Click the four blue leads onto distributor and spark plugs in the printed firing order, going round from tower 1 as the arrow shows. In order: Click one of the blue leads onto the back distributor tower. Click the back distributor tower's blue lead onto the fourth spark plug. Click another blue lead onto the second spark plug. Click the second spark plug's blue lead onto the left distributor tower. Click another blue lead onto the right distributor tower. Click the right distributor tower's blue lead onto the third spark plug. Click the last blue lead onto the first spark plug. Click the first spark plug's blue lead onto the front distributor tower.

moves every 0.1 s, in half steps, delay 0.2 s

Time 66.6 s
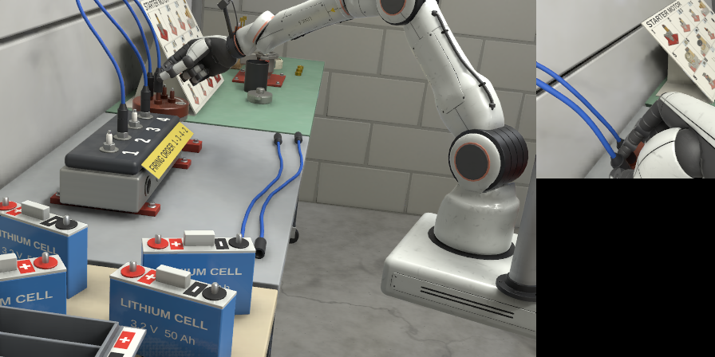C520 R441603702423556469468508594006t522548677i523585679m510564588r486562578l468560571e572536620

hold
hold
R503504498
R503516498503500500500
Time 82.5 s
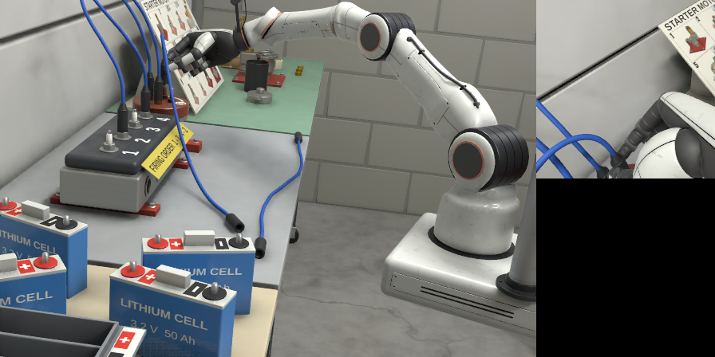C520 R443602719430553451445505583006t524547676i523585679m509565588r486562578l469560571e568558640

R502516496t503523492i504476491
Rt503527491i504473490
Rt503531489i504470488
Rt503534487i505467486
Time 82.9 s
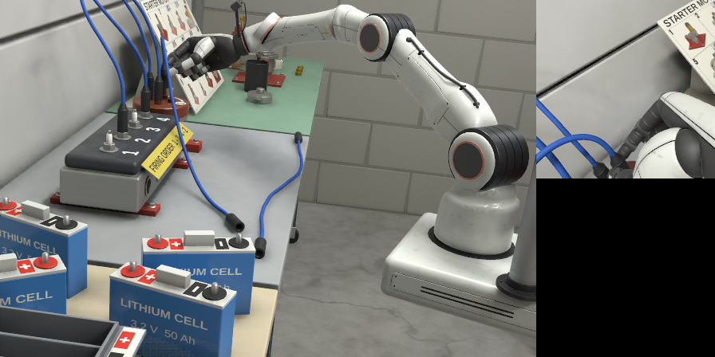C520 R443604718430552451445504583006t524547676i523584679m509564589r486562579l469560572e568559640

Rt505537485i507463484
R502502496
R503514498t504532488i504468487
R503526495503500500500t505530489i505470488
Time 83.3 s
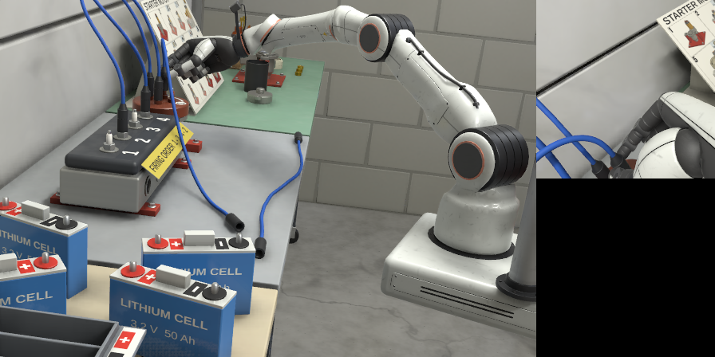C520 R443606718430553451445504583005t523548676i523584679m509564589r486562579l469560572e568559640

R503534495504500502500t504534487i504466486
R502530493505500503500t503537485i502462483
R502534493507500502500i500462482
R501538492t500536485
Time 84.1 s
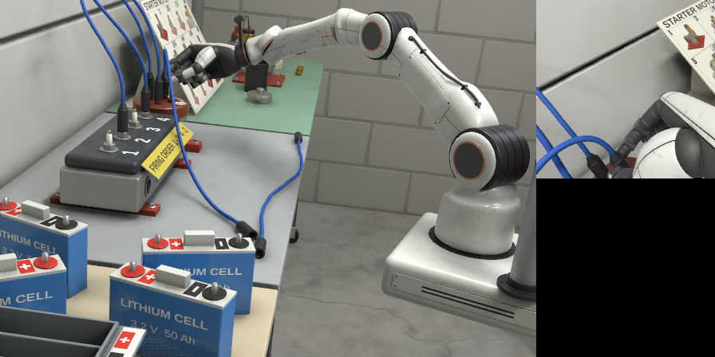C520 R443610718428551454445497583004t526549676i525585679m509564589r486562579l469560572e569558640

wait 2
R499536493
R498524494497500492500
R498512497494500492500
R498506497494498492500
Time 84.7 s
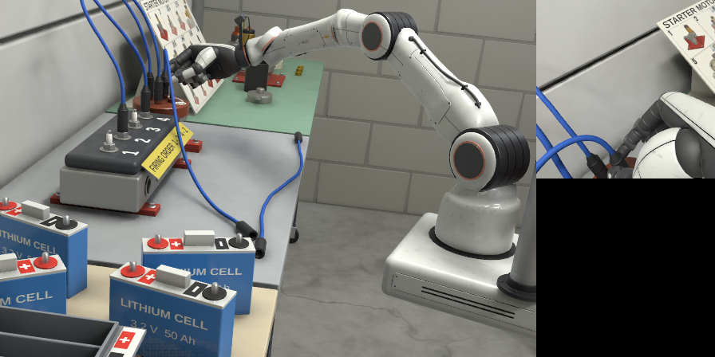C520 R443610718428551454445497583004t526549676i525585679m509564589r486562579l469560572e569558640

R498504497
R498502497
R499502496
hold
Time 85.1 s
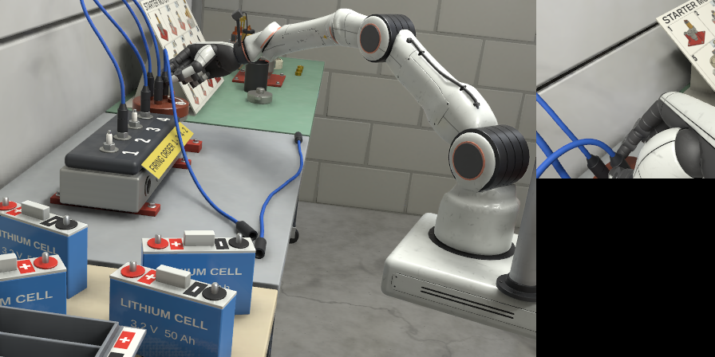C520 R443609718430552452444501583005t524548676i524584679m509564589r486562579l469560572e568559641

hold
R500496497
hold
Rt503534487i504465485
Rt504535486i505464484
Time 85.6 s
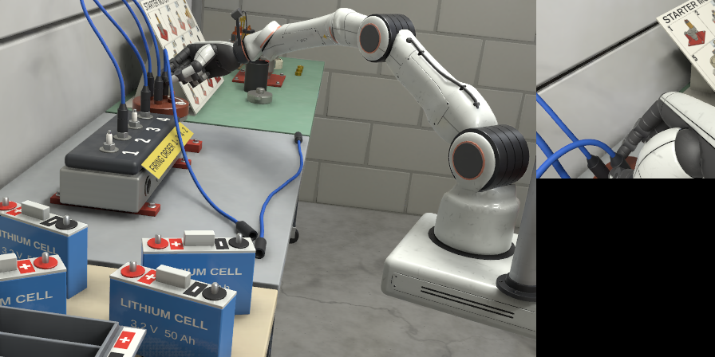C520 R443609718430553452444502583005t523548676i524584679m509564589r486562579l469560572e568559640

R500496497500500500500t504537485i505463483
hold
R500498497t503526491i504473490
Rt502509498i502491498
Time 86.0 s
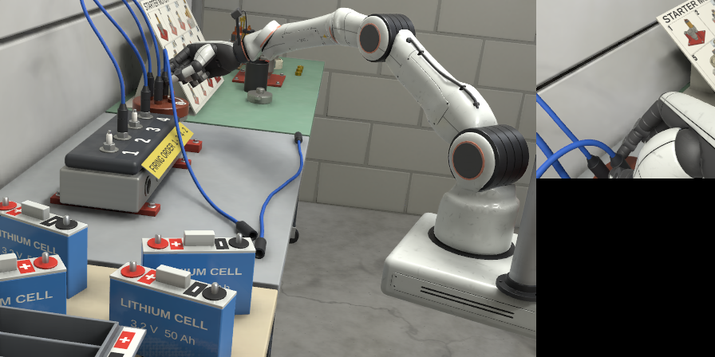C520 R443609718430553452444502583005t522548676i523584679m509564589r486562579l469560572e568559640

Rt501499500i501500500
Rt501499500i501501500
Rt501499500i501502500
Rt501499500i501502500
Rt500495499i499506499m500499502r500499502l500499502
Rt499489500i498510499m500500503r500500505l501496504
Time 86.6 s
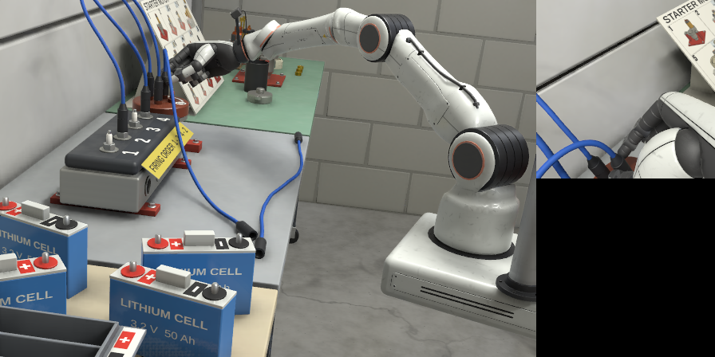C520 R443609718430553452444502583009t522545677i524586679m509564589r486562579l469560572e568559640

Rt499491500m500498510r500498505l501498505
Rt499496500m500499507r500497509l501498508
Ri499501500m500499510r500498506l501499507
R504498499t500501500m500500507r500500505
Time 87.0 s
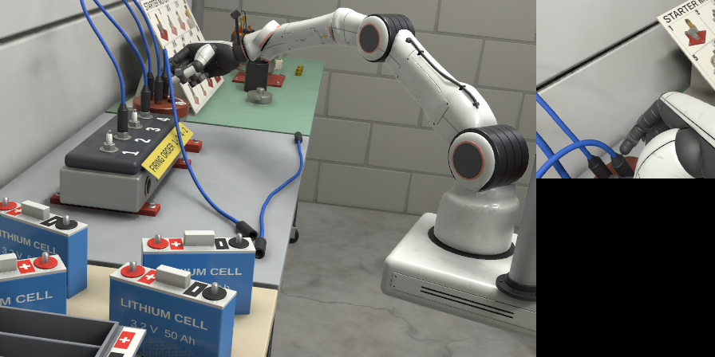C520 R443609718430553452444502583022t522536676i522595678m509563593r486561584l469557575e568559640

R506496501m500500507r500500503l501500502
R520482509l501500502
R538466518r500499502l500500502
R566452519506498501500r500499502l500500502
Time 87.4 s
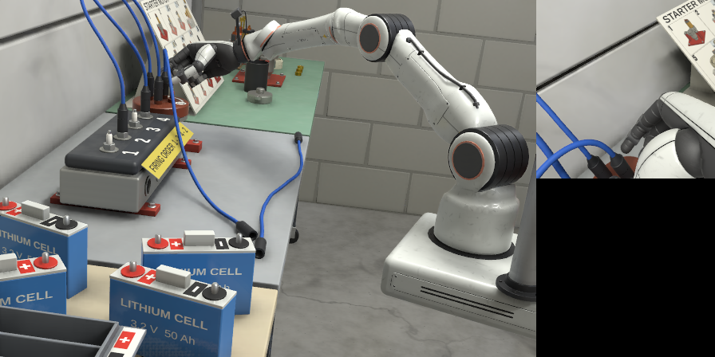C520 R443609718430553452444502583022t521536676i521597678m509561604r486559591l470556582e568559641

R586448505510492500500
R594454476516484498500
R587466446519478495500
R570478421522472493500
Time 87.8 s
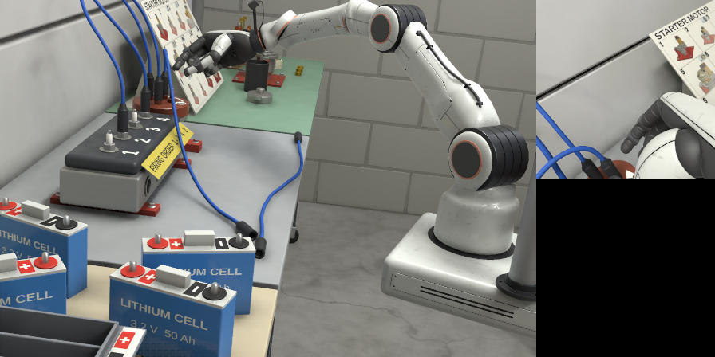C520 R456600722431554453443499582022t522536676i521597678m509561605r486557593l469556585e575552640

R557488408521468491500
R546494397520464489500
R535498390518464491500
R525500388518464491500
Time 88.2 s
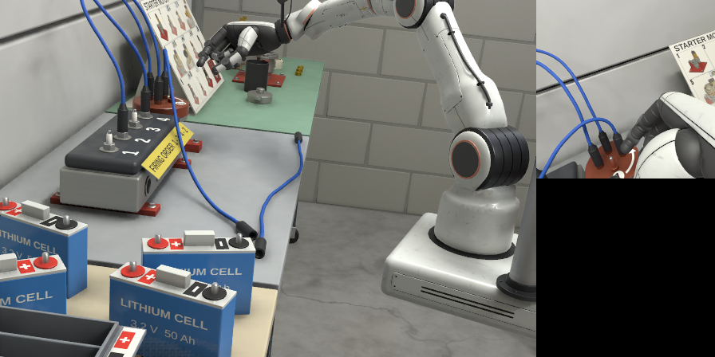C520 R472596708441564451430489570022t522536676i521597678m509561605r486557593l469556585e584537631

R520504384517464489500
R517504384515464490500
R513506385515464490500
R512508383515464490500
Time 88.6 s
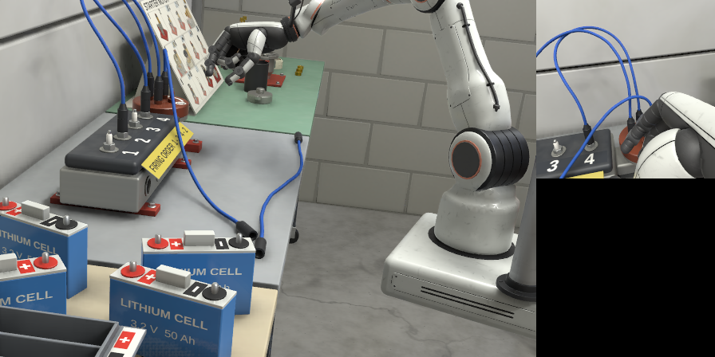C520 R479597684458575449414485550022t522536676i521597678m509561605r486557593l469556585e588528619

R510508384515466490500
R510512382514466492500
R512514383515466493500
R513518382515466493500
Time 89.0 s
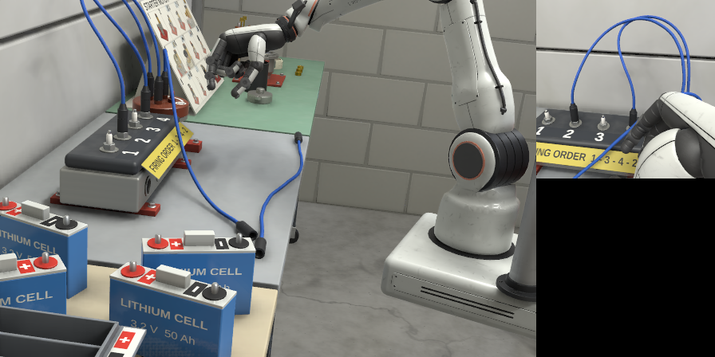C520 R483599660475583451404486526022t522536676i521597678m509561605r486557593l469556585e591522608

R515520384517466492500
R516524385517466492500
R517526389515466493500
R518532388515468496500
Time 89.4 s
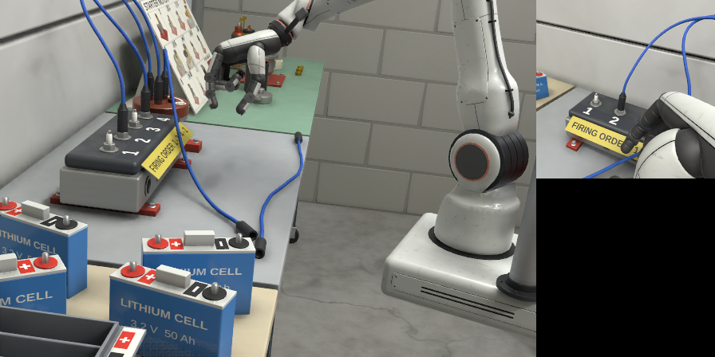C520 R486603636490590458401490501022t522536676i521597678m509561605r486557593l469556585e594518598

R518538388515468496500
R521542391515470496500
R520548397514472499500
R518556401513474500500
